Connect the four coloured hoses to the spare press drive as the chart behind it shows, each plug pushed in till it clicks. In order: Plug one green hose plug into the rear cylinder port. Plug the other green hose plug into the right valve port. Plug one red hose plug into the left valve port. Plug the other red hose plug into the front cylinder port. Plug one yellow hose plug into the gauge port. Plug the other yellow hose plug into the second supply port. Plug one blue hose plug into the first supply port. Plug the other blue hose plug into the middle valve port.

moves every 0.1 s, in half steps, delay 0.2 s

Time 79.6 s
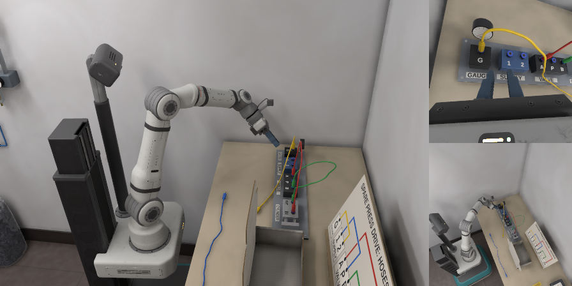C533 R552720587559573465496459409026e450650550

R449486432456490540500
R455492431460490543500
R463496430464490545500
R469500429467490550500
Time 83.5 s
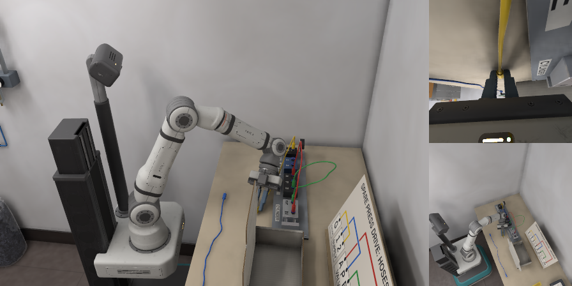C533 R528741517469568433591500458011e468654539

R507448509496502487500
R510432517493502479500
R515436524492504469500
R520448533492506456500
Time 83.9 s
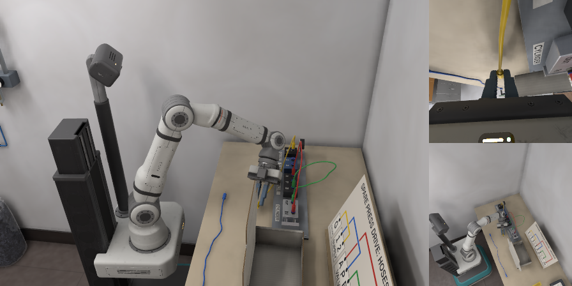C533 R530731518475569432590491457011e462652539

R525462540495508451500
R526468546497510445500
R526470548504512444500
R527472550508510443500
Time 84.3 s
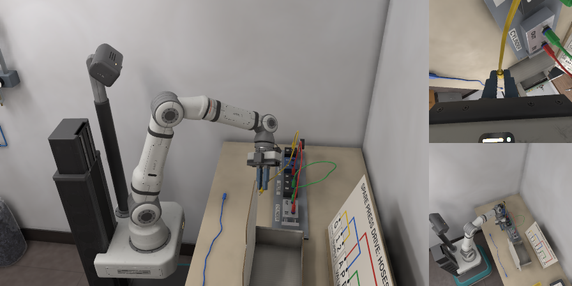C533 R534722526496571430578459453011e454649540

R527474550514510443500
R529476552517512446500
R531480553521514448500
R533486555525514449500
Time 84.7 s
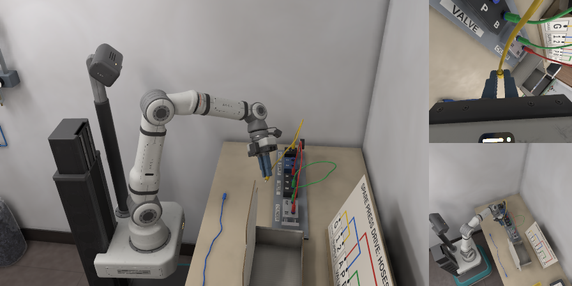C533 R540716537520574436551436443011e447647539

R533488553531514452500
R533490553534512454500
R535496555536512456500
R535500555540514459500
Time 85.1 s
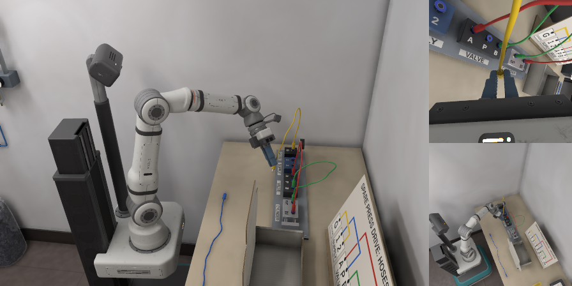C533 R547714549541575448521437425011e443646539

R537502555544514462500
R537502553547514466500
R533504553546512472500
R532506549543510478500
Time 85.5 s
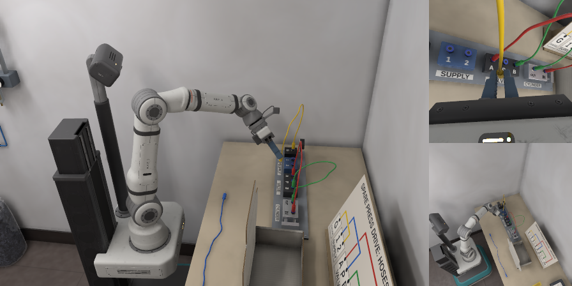C533 R555714561558574467497461408011e442646539

R531508541541510483500
R536516529536508487500
R538522515527506492500
R538526505519504496500
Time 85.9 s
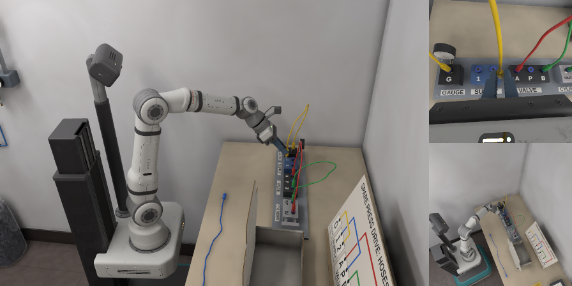C533 R562716570566573484486491401011e444647539

R526518500510502497500
R512508500
R502500498
hold
